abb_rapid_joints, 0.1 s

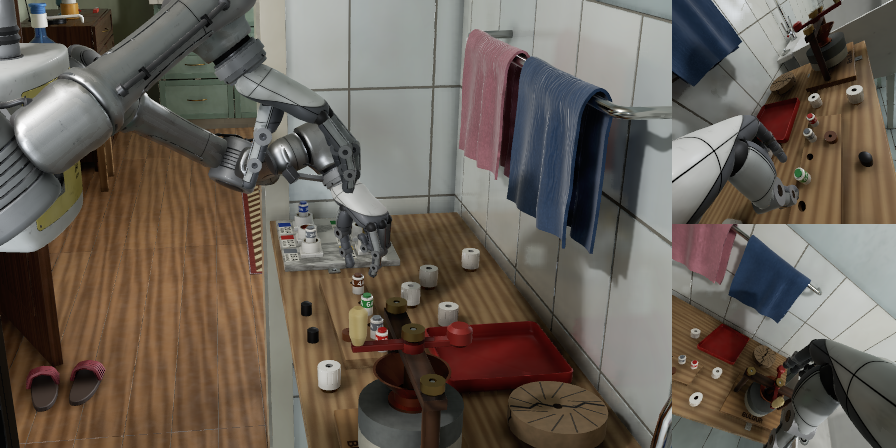R joints 68 82 -31 114 -99 92 -133, 536 -290 1168, 0 0 -100, 100 0 0, 104, tips 9 -10 133, 25 112 135, 7 113 135, -11 113 131. L joints 41 38 -42 119 44 -79 29, 611 93 888, -1 1 -100, -78 63 1, 22, tips 14 -24 134, 16 -78 136, 7 -46 80, -11 -44 71. Torso joints 689. Base. Camera 625 -1321 1492, -4 94 -35, 100 4 0
T_ROB_R: MoveAbsJ [68.3,81.6,-31.4,114.0,-98.8,91.8,-132.8], vmax, fine, tool0;
T_ROB_R: g_MoveTo 103.7;
T_ROB_R: Set_thumb [8.8,-9.9,133.1];
T_ROB_R: Set_index [24.9,112.2,134.9];
T_ROB_R: Set_middle [6.5,112.7,135.3];
T_ROB_R: Set_ring [-11.4,113.1,131.4];
T_ROB_L: MoveAbsJ [41.5,38.4,-42.5,118.9,43.8,-79.3,28.8], vmax, fine, tool0;
T_ROB_L: g_MoveTo 21.7;
T_ROB_L: Set_thumb [14.2,-24.2,134.0];
T_ROB_L: Set_index [16.3,-77.7,135.7];
T_ROB_L: Set_middle [7.2,-46.4,79.8];
T_ROB_L: Set_ring [-10.6,-43.8,71.1];
Set_torso [688.6];
Set_base [0.0,0.0,0.0];

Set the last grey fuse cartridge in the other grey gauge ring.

T_ROB_R: MoveAbsJ [68.3,81.6,-31.3,114.0,-98.7,91.7,-132.8], vmax, fine, tool0;
T_ROB_L: MoveAbsJ [45.4,33.2,-45.3,113.6,43.4,-77.9,27.0], vmax, fine, tool0;
T_ROB_L: g_MoveTo 21.8;
T_ROB_L: Set_thumb [14.5,-24.0,134.0];
T_ROB_L: Set_index [16.3,-77.6,135.6];
T_ROB_L: Set_middle [7.1,-46.5,79.3];
T_ROB_L: Set_ring [-10.6,-44.2,70.5];
Set_base [0.0,-0.1,0.0];
